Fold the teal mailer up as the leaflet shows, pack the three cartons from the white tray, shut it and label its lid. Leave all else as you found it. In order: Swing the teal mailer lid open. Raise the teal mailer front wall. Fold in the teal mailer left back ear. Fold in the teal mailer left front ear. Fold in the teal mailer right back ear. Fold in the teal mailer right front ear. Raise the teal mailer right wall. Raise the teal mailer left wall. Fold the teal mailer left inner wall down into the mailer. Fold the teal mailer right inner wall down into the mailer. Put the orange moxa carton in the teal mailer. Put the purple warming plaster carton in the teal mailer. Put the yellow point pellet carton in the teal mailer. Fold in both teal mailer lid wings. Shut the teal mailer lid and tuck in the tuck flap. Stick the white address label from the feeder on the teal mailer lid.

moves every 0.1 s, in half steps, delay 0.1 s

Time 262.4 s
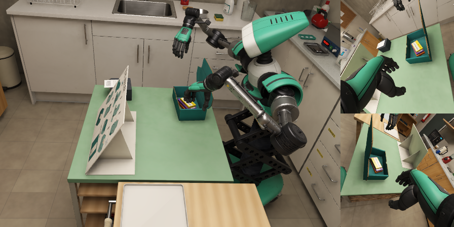C536 R532664614501600500458500409059t515509624i521584625m504584625r488585622l473587609e586667685 L546671502501600499562499422060t515491624i521416625m504416625r487415622l472413609e621659441

R514500497500504500500 L500500496500504500500 B502490510
R512500497500504500500 L498502494500504500500 B502491509
R509502496 L496504495 B501492508
R509502496500502500500 L499502496500502500500 B501493507
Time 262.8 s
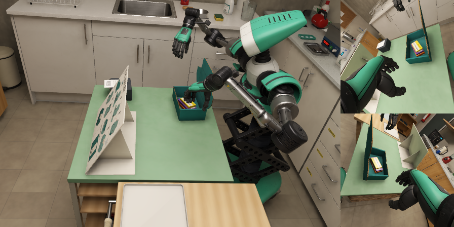C536 R532664614500600500458500409059t515509624i521584625m504584625r488585622l473587609e583667688 L546671502501600500562500421060t515491624i521416625m504416625r487415622l472413609e623659444

R509500496500502500500 L501500497500502500500 B501494506
R508500499500502500500 L501500497 B501495505
R504500500500502500500 L499502496500502500500 B501496504
R502502499 B501497503
